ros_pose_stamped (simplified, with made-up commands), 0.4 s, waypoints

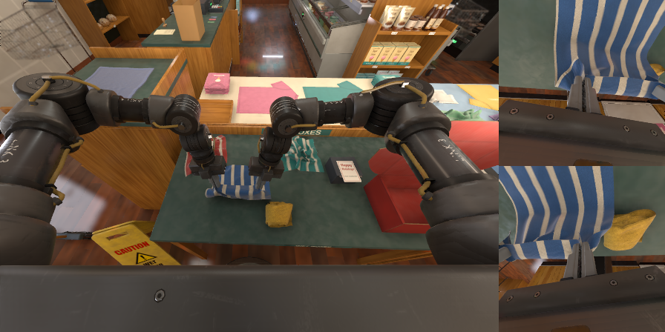R 425 -37 954, -18 19 -97, 1 -98 -20, 2. L 432 125 955, -18 -14 -97, -5 -99 15, 3. Base. Head 0 54. Camera 123 0 1503, 58 0 -81, 0 -100 0
right_pose: {position: {x: 0.4252, y: -0.0369, z: 0.9542}, orientation: {x: -0.991, y: -0.012, z: 0.088, w: 0.098}}
right_gripper: {position: 0.0025}
left_pose: {position: {x: 0.4319, y: 0.1246, z: 0.9547}, orientation: {x: 0.993, y: -0.031, z: -0.089, w: 0.075}}
left_gripper: {position: 0.0025}
base: {forward: 0.0000, left: 0.0000, turn_left: 0.000}
head: {pan: -0.001, tilt: 0.950}

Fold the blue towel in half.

right_pose: {position: {x: 0.4610, y: -0.0395, z: 0.9407}, orientation: {x: -0.992, y: -0.012, z: 0.073, w: 0.098}}
right_gripper: {position: 0.0033}
left_pose: {position: {x: 0.4673, y: 0.1219, z: 0.9407}, orientation: {x: 0.994, y: -0.032, z: -0.075, w: 0.074}}
left_gripper: {position: 0.0033}
head: {pan: -0.002, tilt: 0.949}
